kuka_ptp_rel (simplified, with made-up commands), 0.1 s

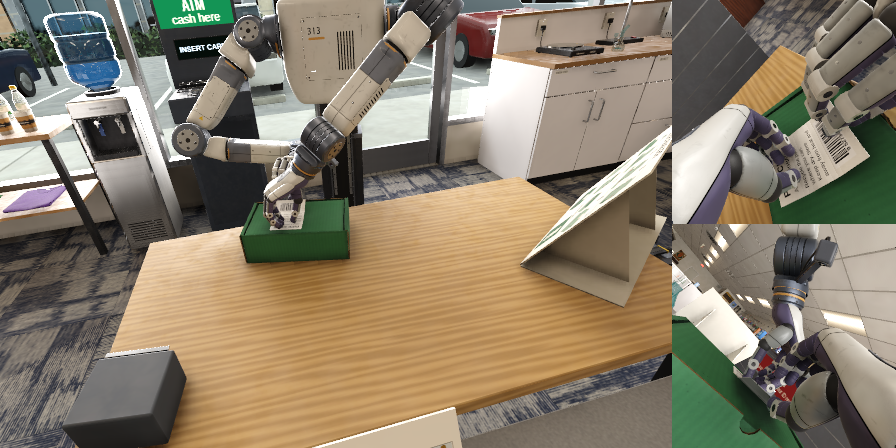R joints 27 40 -100 124 -71 -100 86, 390 -125 119, 82 -20 -54, 57 13 81, 21, tips 15 28 124, 21 65 125, 4 65 125, -12 65 122, -27 68 109. L joints 100 -2 -135 83 -23 16 122, 473 -129 96, -2 0 -100, 1 100 0, 13, tips 16 -33 125, 21 -62 126, 4 -60 125, -13 -62 122, -28 -63 110. Torso joints 755. Base. Camera 1212 26 528, -85 -4 -53, -1 100 -7

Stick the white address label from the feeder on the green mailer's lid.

R: PTP_REL {A1 -1.05, A2 0.08, A3 0.84, A4 0.04, A5 -0.62, A6 0.53, A7 -0.26}
R: GRIP(21.2)
L: GRIP(14.5)
